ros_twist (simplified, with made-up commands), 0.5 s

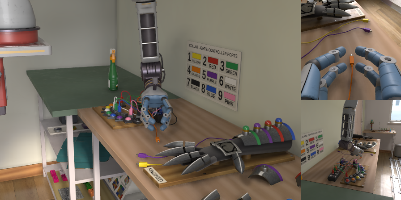R 574 -96 53, -25 -80 -55, -95 31 -1, 16, tips 18 -16 147, 18 16 146, -18 16 146, -18 -17 147. Base. Camera 81 -1144 451, 39 88 -26, 92 -40 1

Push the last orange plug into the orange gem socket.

twist: {linear: {x: -0.006, y: -0.011, z: -0.029}, angular: {x: 0.00, y: 0.01, z: 0.03}}
gripper: {position: 0.004}
thumb: {thumb_x: 0.000, thumb_y: 0.010, thumb_z: -0.003}
index: {index_x: 0.000, index_y: -0.010, index_z: -0.003}
middle: {middle_x: 0.000, middle_y: -0.010, middle_z: -0.004}
ring: {ring_x: 0.000, ring_y: 0.015, ring_z: -0.004}
cmd_vel: {linear: {x: 0.000, y: 0.000}, angular: {z: 0.000}}
